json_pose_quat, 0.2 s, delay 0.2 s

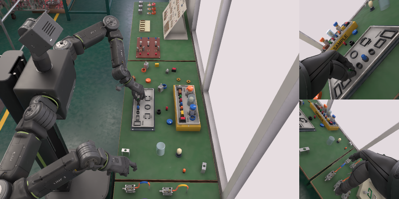R 391 -365 190, 0 0 -100, 97 26 0, 81, tips 13 -10 103, 20 89 104, 5 90 105, -8 33 56, -18 33 50. L 433 158 31, 0 0 -100, -98 18 0, 3, tips 14 -31 105, 20 -44 106, 4 -49 105, -8 -36 47, -18 -35 42. Base. Camera 498 -819 1090, 0 68 -74, 100 1 1
{"right": {"position": [0.391, -0.365, 0.190], "rotation": [0.001, 0.609, 0.793, 0.002], "gripper": 0.081, "thumb": [0.013, -0.010, 0.103], "index": [0.020, 0.089, 0.104], "middle": [0.005, 0.090, 0.105], "ring": [-0.008, 0.033, 0.056], "little": [-0.018, 0.033, 0.050]}, "left": {"position": [0.433, 0.158, 0.031], "rotation": [0.001, 0.641, -0.768, 0.002], "gripper": 0.003, "thumb": [0.014, -0.031, 0.105], "index": [0.020, -0.044, 0.106], "middle": [0.004, -0.049, 0.105], "ring": [-0.008, -0.036, 0.047], "little": [-0.018, -0.035, 0.042]}, "base": [0.000, 0.000, 0.000]}

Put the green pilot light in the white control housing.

{"right": {"position": [0.392, -0.365, 0.190], "index": [0.019, 0.089, 0.104], "middle": [0.006, 0.090, 0.105]}, "left": {"position": [0.434, 0.158, 0.046], "rotation": [0.002, 0.641, -0.768, 0.001], "gripper": 0.010, "thumb": [0.014, -0.028, 0.105], "index": [0.020, -0.048, 0.105], "middle": [0.004, -0.052, 0.105]}}
